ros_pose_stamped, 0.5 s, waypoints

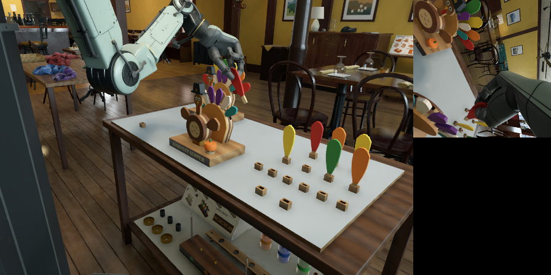R 439 403 263, 41 -45 -79, 74 67 0, 1, tips 19 44 148, 31 63 150, 8 64 149, -13 52 68. Base. Camera 370 -538 420, -2 93 -38, 100 2 1
pose: {position: {x: 0.4393, y: 0.4030, z: 0.2634}, orientation: {x: 0.384, y: 0.866, z: -0.128, w: 0.294}}
gripper: {position: 0.0007}
thumb: {thumb_x: 0.0193, thumb_y: 0.0438, thumb_z: 0.1479}
index: {index_x: 0.0307, index_y: 0.0631, index_z: 0.1500}
middle: {middle_x: 0.0078, middle_y: 0.0643, middle_z: 0.1493}
ring: {ring_x: -0.0134, ring_y: 0.0522, ring_z: 0.0676}
base: {forward: 0.0000, left: 0.0000, turn_left: 0.000}

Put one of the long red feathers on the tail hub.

pose: {position: {x: 0.3198, y: 0.5061, z: 0.2338}, orientation: {x: 0.356, y: 0.800, z: -0.197, w: 0.442}}
gripper: {position: 0.0002}
thumb: {thumb_x: 0.0214, thumb_y: 0.0605, thumb_z: 0.1423}
index: {index_x: 0.0286, index_y: 0.0542, index_z: 0.1466}
middle: {middle_x: 0.0071, middle_y: 0.0564, middle_z: 0.1453}
ring: {ring_x: -0.0133, ring_y: 0.0523, ring_z: 0.0676}
base: {forward: -0.0001, left: 0.0000, turn_left: 0.000}
